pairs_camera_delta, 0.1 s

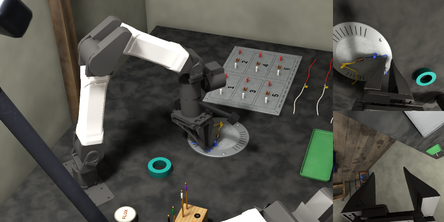R 305 299 1067, 61 31 73, -43 -64 63, 75. L 106 92 1514, 8 83 55, -70 44 -56, 13. Camera 1017, -5 -80 -60

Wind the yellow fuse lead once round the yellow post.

R: position x=+0 y=+0 z=+0 | L: position x=+4 y=-14 z=-11 rotation rx=+1.7 ry=+10.6 rz=+3.1 grip=+3
